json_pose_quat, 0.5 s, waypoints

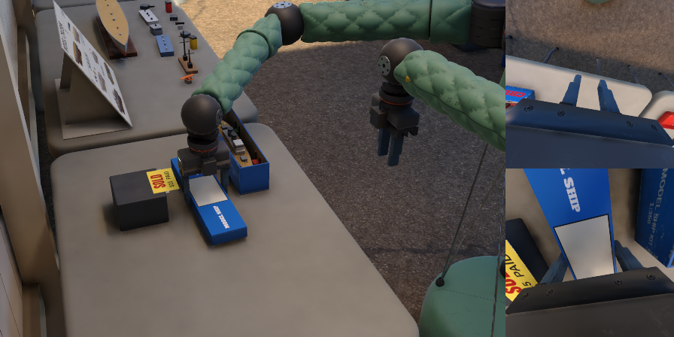R 876 -324 26, 0 0 -100, -99 15 0, 80. L 581 -52 182, 0 0 -100, 20 98 0, 32. Camera 1358 709 836, -43 -72 -55, -86 51 0
{"right": {"position": [0.876, -0.324, 0.026], "rotation": [0.000, -0.651, 0.759, -0.002], "gripper": 0.080}, "left": {"position": [0.581, -0.052, 0.182], "rotation": [0.001, -0.102, -0.995, 0.002], "gripper": 0.032}}

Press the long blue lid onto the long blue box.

{"right": {"position": [0.847, -0.348, 0.110], "rotation": [0.007, -0.647, 0.762, -0.010], "gripper": 0.075}, "left": {"position": [0.580, -0.052, 0.182]}}
